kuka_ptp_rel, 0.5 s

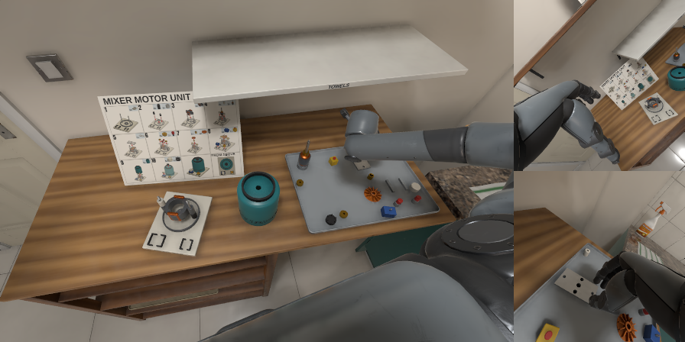R joints 36 83 -74 96 44 -72 142, 489 -555 973, 10 -1 -99, -11 -99 0, 23, tips 17 27 124, 25 66 125, 6 67 125, -13 40 67. L joints 15 88 44 124 110 -103 25, 390 328 1487, 0 1 -100, -94 35 0, 96, tips 17 13 122, 29 -106 123, 6 -107 125, -18 -107 121. Torso joints 845. Base. Head -20 54. Camera 119 -25 1591, 56 -20 -80, -34 -94 0

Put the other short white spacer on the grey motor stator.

R: PTP_REL {A1 3.63, A2 -9.34, A3 -0.79, A4 -28.51, A5 6.83, A6 9.93, A7 -13.69}
R: GRIP(23.0)
L: PTP_REL {A1 0.14, A2 0.20, A3 0.00, A4 -0.26, A5 0.16, A6 -0.06, A7 -0.06}
SET_torso({t1 -1.5})
